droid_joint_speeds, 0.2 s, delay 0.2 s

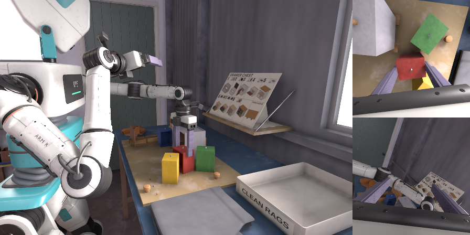R joints 49 28 -18 139 -113 66 1, 400 8 460, 45 89 -7, 86 -42 28, 128. L joints 83 6 -83 58 81 -92 -102, 562 30 103, 0 0 -100, 45 -89 0, 80. Torso joints 365. Base. Camera 403 -807 448, 15 96 -22, 99 -15 0

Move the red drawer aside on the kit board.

[0.00, 0.00, 0.00, 0.00, 0.00, 0.00, 0.00, 0.00, 0.00, 0.00, 0.00, 0.00, 0.00, 0.00, 0.00, 0.18, 0.000, 0.000, 0.000, 0.00]
